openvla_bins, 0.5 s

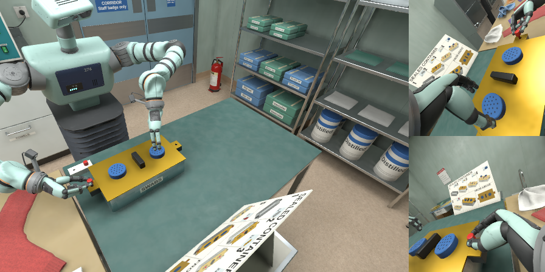R -368 146 679, 73 -11 68, 59 60 -54, 4, tips 12 28 105, 14 50 107, 5 38 53. L -178 16 789, -6 76 65, -25 -64 73, 67, tips 13 1 105, 18 -79 105, 3 -79 105. Base. Camera 1517, 6 -76 -65

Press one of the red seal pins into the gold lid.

128 130 130 128 128 128 0 128 128 128 128 128 128 128 128 128 128 128 128 128 128 128 213 128 128 128 128 128 128 128 128 128 128 128 128
